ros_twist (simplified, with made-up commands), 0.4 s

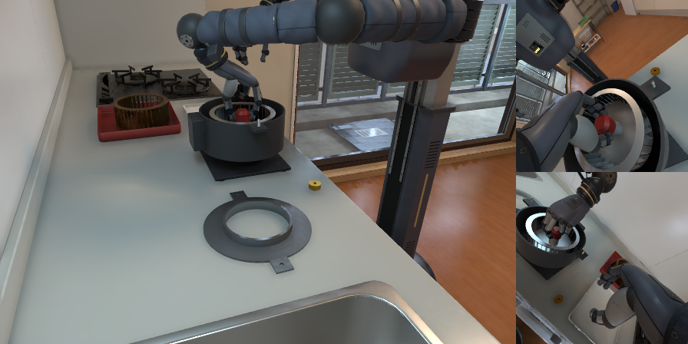R 417 -125 205, 0 0 -100, 98 21 0, 46, tips 15 16 124, 24 77 125, 7 77 125, -10 40 66, -22 39 60. L 520 99 124, 0 -1 -100, 100 2 0, 30, tips 15 -24 124, 24 -69 125, 5 -69 125, -10 -42 56, -22 -42 51. Base. Camera 785 979 454, -29 -83 -47, -95 32 2

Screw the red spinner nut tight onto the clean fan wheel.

right_twist: {linear: {x: 0.000, y: 0.000, z: 0.000}, angular: {x: 0.00, y: 0.00, z: 0.00}}
right_gripper: {position: 0.046}
right_thumb: {thumb_x: 0.000, thumb_y: 0.000, thumb_z: 0.000}
right_index: {index_x: 0.000, index_y: 0.000, index_z: 0.000}
right_middle: {middle_x: 0.000, middle_y: 0.000, middle_z: 0.000}
right_ring: {ring_x: 0.000, ring_y: 0.000, ring_z: 0.000}
right_little: {little_x: 0.000, little_y: 0.000, little_z: 0.000}
left_twist: {linear: {x: -0.001, y: -0.002, z: -0.001}, angular: {x: 0.00, y: 0.00, z: -0.75}}
left_gripper: {position: 0.015}
left_thumb: {thumb_x: 0.000, thumb_y: 0.000, thumb_z: 0.000}
left_index: {index_x: 0.000, index_y: 0.000, index_z: 0.000}
left_middle: {middle_x: 0.000, middle_y: 0.000, middle_z: 0.000}
left_ring: {ring_x: 0.000, ring_y: 0.000, ring_z: 0.000}
left_little: {little_x: 0.000, little_y: 0.000, little_z: 0.000}
cmd_vel: {linear: {x: 0.000, y: 0.000}, angular: {z: 0.000}}
